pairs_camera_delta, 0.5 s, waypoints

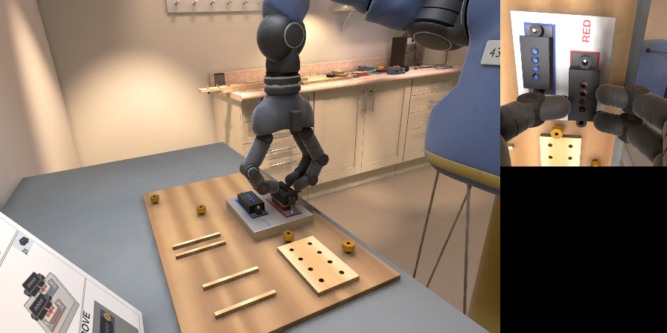R 64 42 584, 6 93 36, 91 -20 36, 23, tips 0 -24 159, 15 21 160, -15 21 160. Camera 319, -6 -93 -36

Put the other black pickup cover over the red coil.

position x=+1 y=+5 z=+1 grip=-15 thumb thumb_x=+0 thumb_y=+6 thumb_z=-2 index index_x=+0 index_y=-5 index_z=-2 middle middle_x=+0 middle_y=-4 middle_z=-1
